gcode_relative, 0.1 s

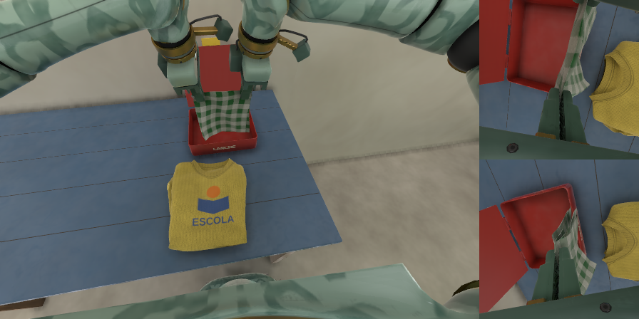R 540 -69 256, 29 10 -95, -96 0 -29, 3. L 543 42 257, 30 -11 -95, -95 1 -30, 3. Base. Head -7 54. Camera 160 -10 509, 58 -7 -81, -12 -99 0

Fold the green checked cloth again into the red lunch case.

T1 G91 G1 X0.0 Y0.0 Z0.0 A0.0 B0.0 C0.0 S0.0
T2 G91 G1 X0.0 Y0.0 Z0.0 A0.0 B0.0 C0.0 S0.0
M100 (base) 0.0 -0.6 0.0
